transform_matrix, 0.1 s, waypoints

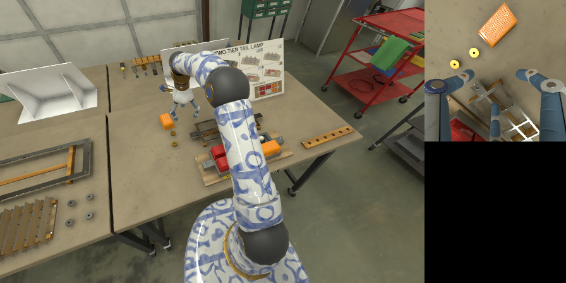R 645 95 965, 7 4 -100, 50 -87 0, 84, tips 0 -50 147, 43 25 146, -43 25 147. Base. Camera 12 132 1548, 59 -16 -79, -26 -97 0
matrix: 0.865 0.496 0.072 0.645 0.494 -0.868 0.042 0.095 0.083 -0.001 -0.997 0.965; gripper: 0.084; thumb: 0.000 -0.050 0.147; index: 0.043 0.025 0.146; middle: -0.043 0.025 0.147
base: 0.000 0.000 0.000

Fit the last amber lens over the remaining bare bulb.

matrix: 0.930 0.350 0.111 0.681 0.347 -0.937 0.044 0.141 0.120 -0.002 -0.993 0.958; thumb: 0.000 -0.051 0.146
